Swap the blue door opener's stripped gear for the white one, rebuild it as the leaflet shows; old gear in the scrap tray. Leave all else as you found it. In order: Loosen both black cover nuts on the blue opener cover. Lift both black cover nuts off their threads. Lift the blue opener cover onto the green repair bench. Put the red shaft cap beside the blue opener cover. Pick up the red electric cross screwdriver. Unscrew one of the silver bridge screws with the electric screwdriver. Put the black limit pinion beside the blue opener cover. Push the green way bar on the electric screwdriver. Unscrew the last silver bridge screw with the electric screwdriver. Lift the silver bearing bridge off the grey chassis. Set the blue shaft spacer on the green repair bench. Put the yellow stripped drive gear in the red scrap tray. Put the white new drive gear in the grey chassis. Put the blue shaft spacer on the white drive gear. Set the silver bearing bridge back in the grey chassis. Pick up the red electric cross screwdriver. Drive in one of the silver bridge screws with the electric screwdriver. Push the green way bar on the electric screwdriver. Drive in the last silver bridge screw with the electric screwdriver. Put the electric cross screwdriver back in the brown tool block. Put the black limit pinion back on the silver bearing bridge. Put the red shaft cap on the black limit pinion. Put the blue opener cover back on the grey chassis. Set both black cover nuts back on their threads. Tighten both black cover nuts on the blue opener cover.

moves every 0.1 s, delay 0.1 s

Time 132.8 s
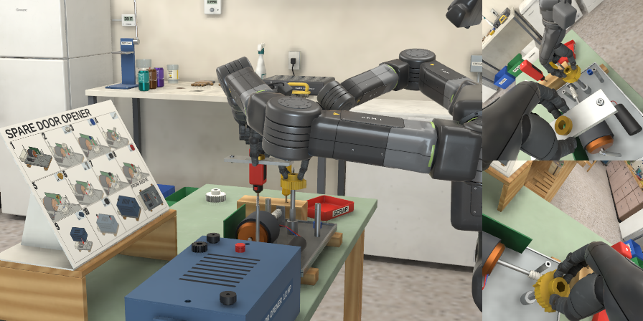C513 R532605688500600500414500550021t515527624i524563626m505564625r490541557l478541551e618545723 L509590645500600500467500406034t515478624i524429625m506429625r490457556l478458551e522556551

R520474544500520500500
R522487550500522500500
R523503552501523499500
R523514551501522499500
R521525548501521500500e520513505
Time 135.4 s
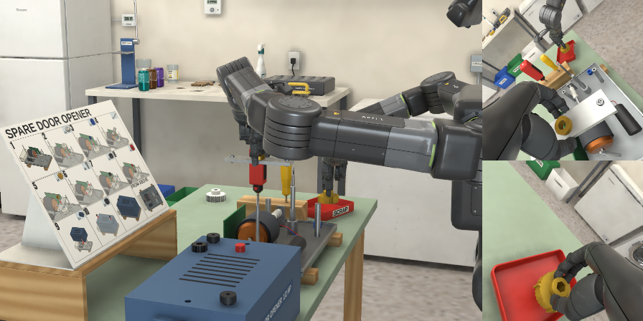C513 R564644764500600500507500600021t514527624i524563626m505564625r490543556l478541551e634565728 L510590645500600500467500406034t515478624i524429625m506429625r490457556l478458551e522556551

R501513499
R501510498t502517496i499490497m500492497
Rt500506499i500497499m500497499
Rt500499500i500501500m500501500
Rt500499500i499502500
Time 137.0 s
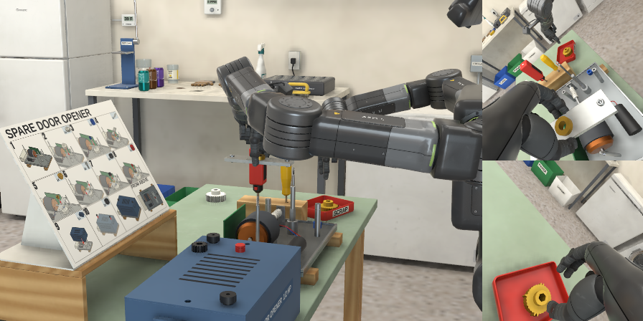C513 R559626764500600500500500600044t515517624i523576626m506576626r490540565l479539557e637561728 L510590645500600500467500406034t515478625i522429625m506430625r490457556l478458551e522556551

R441496496500469500500e464493496
R439499495500467500500l500500502e463499493
R441499495500468501500e461504493
R443500495501469501500e460505490 Lt503465488i499518495
R452500497501474501500
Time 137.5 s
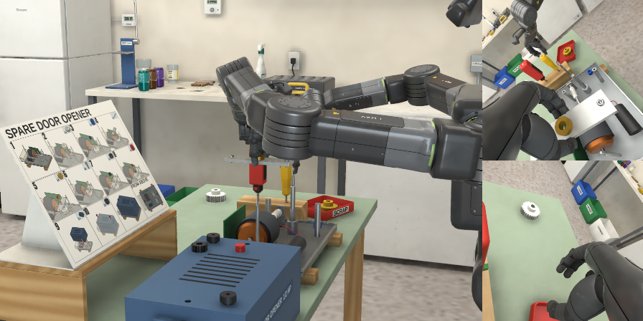C513 R529623762501600499447501585043t515518624i523576626m506576626r490540566l478539560e616559725 L509590645500600500467500406034t515478625i522429625m506430625r490457556l478458551e522557551

R463498497501480501500
R480500498500489501500
hold
hold
hold
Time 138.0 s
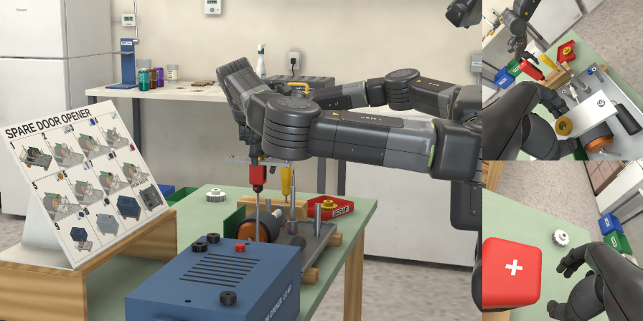C513 R516623761500600500429500570043t515518624i523576626m506576626r490540566l478539560e609560722 L509590645500600500467500406034t515478625i523430625m507429625r490457556l478458551e522556551

hold
hold
B501497501
B504490505
B509478511
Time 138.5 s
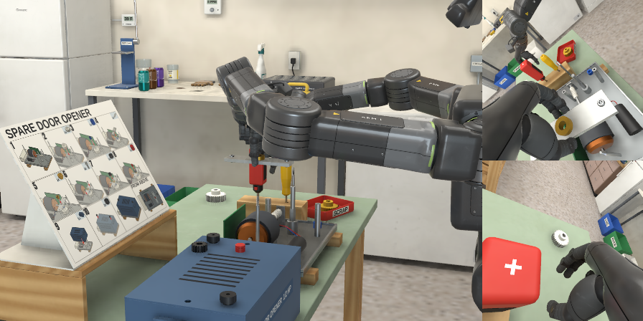C513 R515623762500600500428500570043t515518624i523576626m506576626r490540566l478539560e608561723 L509590645500600500467500406034t515478625i523430625m507429625r490457556l478458551e522556552

B513467516
B517457521
B520450524
B523445527
B524443528
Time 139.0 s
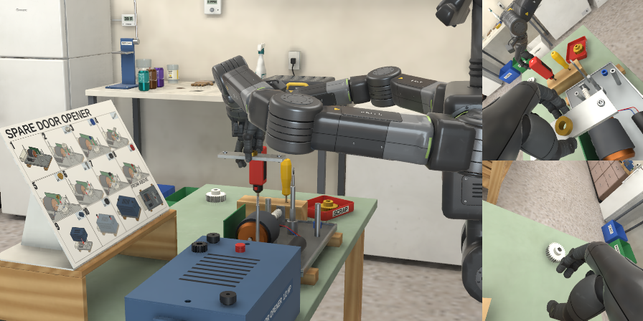C513 R501624777500600500423500564043t515518624i523576626m506576626r490540566l478539560e596561745 L504590661500600500474500403034t515478625i523430625m507429625r490457556l478458551e524556568

B523445527
B521447526
B518454523
B515462519
B511473513
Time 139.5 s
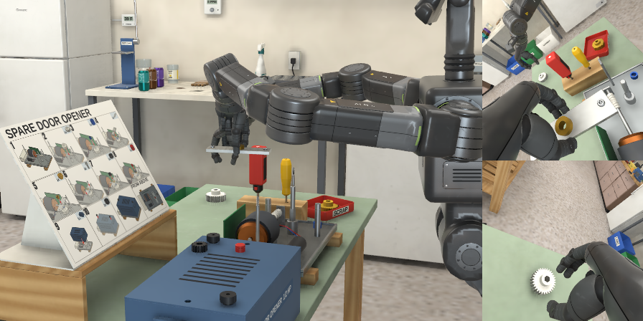C513 R484624794500600499418500557043t515518624i523576626m506576626r490540566l478539560e582560770 L497590678500600500483500401034t515478625i523430625m507429625r490457556l478458551e525556586

B507484507
hold
hold
hold
hold
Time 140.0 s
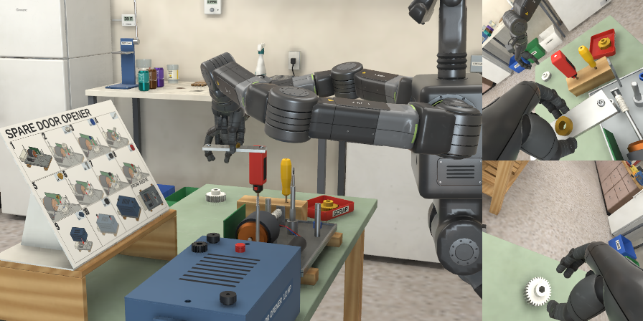C513 R481623795500600500417500556043t515518624i523576626m506576626r490540566l478539560e579560774 L495590679500600500484500401034t515478625i523430625m507429625r490457556l478458551e525556588

hold
hold
hold
hold
hold
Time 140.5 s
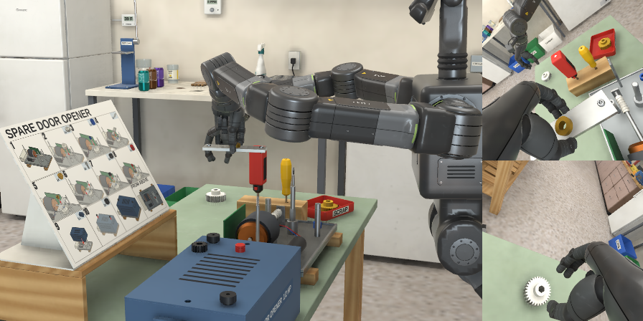C513 R481624796500600500417500556043t515518624i523576626m506576626r490540566l478539560e579561773 L495590680500600500484500401034t515478625i523430625m507429625r490457556l478458551e525556589

hold
hold
hold
R501509499
R501520498
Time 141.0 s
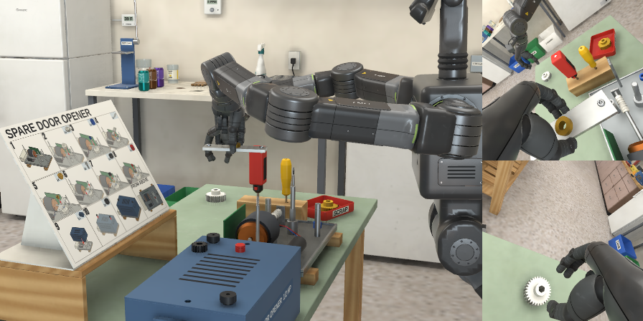C513 R481624796500600500417500556043t515518624i523576626m506576626r490540566l478539560e579561773 L495590680500600500484500401034t515478625i523430625m507429625r490457556l478458551e525556589

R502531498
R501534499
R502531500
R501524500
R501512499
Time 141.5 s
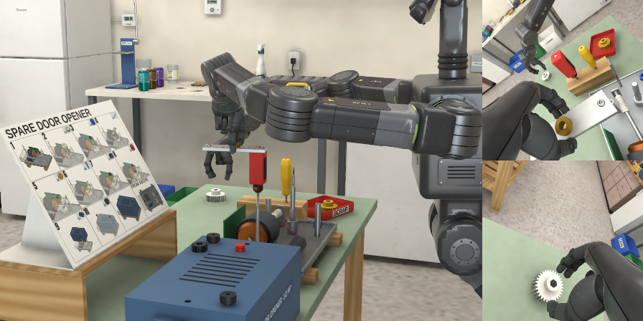C513 R481640796500600500417500556043t515518624i523576626m506576626r490540566l478539560e577568772 L495590680500600500484500401034t515478625i523430625m507429625r490457556l478458551e525556589

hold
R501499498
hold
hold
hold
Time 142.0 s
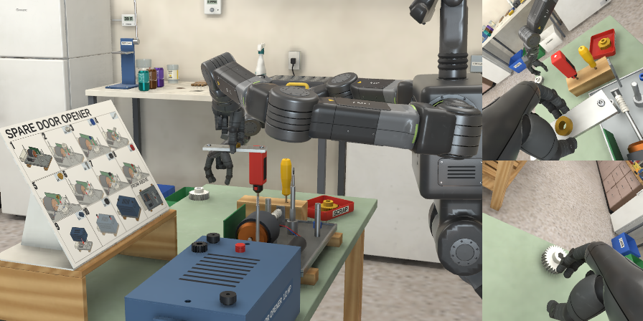C513 R481641796500600500417500556043t515518624i523576626m506576626r490540566l478539560e577568772 L495590680500600500484500401034t515478625i523430625m507429625r490457556l478458551e525556589

R495505502
R489512505
R488518505
R492518503
R497515501
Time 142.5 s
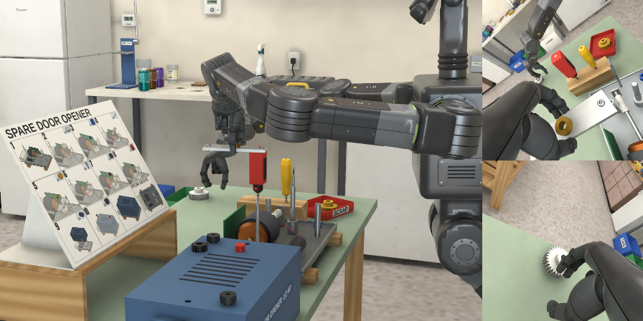C513 R477647798500600499417500556043t515518624i523576626m506576626r490540566l478539560e571574767 L495590680500600500484500401034t515478625i523430625m507429625r490457556l478458551e525556589

R500511500t500502500i500497500m500497500
R501505499t500508500i500491500m500491500
Rt500512500i500487500m500487500
Rt500511500i500487500m500487500
Rt500510500i500494500m500494500
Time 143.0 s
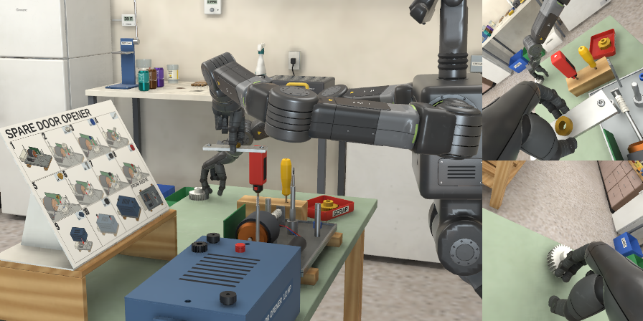C513 R476651798500600500417500556024t515527624i523566626m506565626r490540566l478539560e569577765 L495590680500600500484500401034t515478625i523430625m507429625r490457556l478458551e525556589

Rt500503500i500496499m500496499 Lt504465487m499517494
Rt500503500i500498500
Rt500502499i500497499m500497499l501500499
Rt501509497i499494498m500495498r500500498l501500498
Rt500502500i500499500m500499500r499500500l501500500
